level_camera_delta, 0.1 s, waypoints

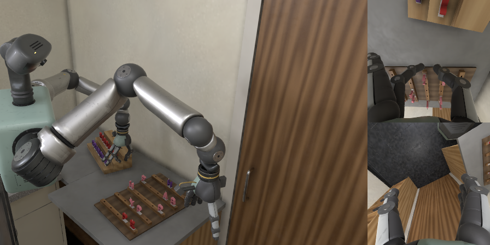R 97 709 782, 0 100 0, -40 0 92, 126, tips 0 -75 145, 23 74 147, 0 74 147, -23 74 147. L -271 1017 1534, -1 99 -12, 81 8 58, 17, tips 0 18 144, 23 -99 132, 0 -17 147, -23 -99 132. Base. Camera 2006, 2 45 89, 100 -5 0

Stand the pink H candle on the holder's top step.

R500500500500500500500 L512503477507496505499t500500500i500495496m500500500r500498498 B500500499
